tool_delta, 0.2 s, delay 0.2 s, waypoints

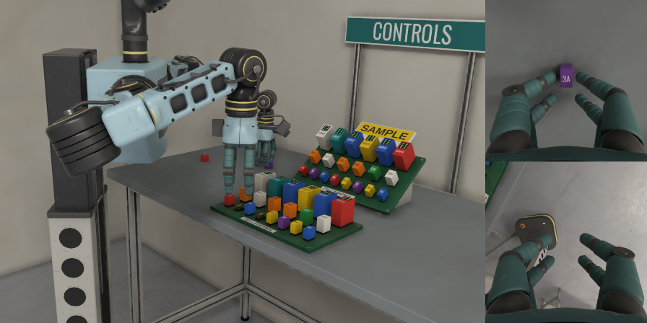R 2 318 925, 0 100 0, -5 0 -100, 36, tips 18 -26 131, 19 26 131, -19 26 131, -19 -26 131. L 89 517 1750, 0 100 0, -39 1 -92, 26, tips 18 21 131, 19 -22 131, -19 -22 131, -19 22 131. Base. Camera 541, 1 28 96, 100 -2 0

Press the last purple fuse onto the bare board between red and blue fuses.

R500500500500500500499i500500500m500499500r500500500 L500500502500500500486t500494500i500506500m500506500r500494500 B500499500
